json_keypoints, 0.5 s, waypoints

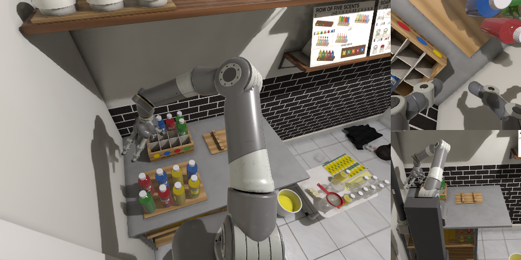R 616 254 283, 5 17 -98, -70 71 9, 39, tips 0 -32 175, 30 123 158, 0 30 178, -30 124 157. Base. Camera 16 140 1028, 63 -15 -76, -23 -97 0
{"arm": {"points": [610.8, 233.9, 401.2, 637.1, 233.1, 280.4, 595.5, 274.9, 285.6], "thumb": [0.0, -32.5, 175.4], "index": [30.3, 123.4, 158.3], "middle": [0.0, 30.0, 177.9], "ring": [-30.3, 124.5, 157.2]}, "base": [0.0, 0.0, 0.000]}

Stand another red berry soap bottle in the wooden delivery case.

{"arm": {"points": [481.8, 291.3, 385.1, 495.1, 278.2, 262.9, 454.9, 321.6, 268.3], "thumb": [0.0, -32.2, 175.3], "index": [30.3, 125.4, 156.2], "middle": [0.0, 30.2, 177.8], "ring": [-30.3, 124.4, 157.6]}, "base": [0.2, 0.0, 0.000]}
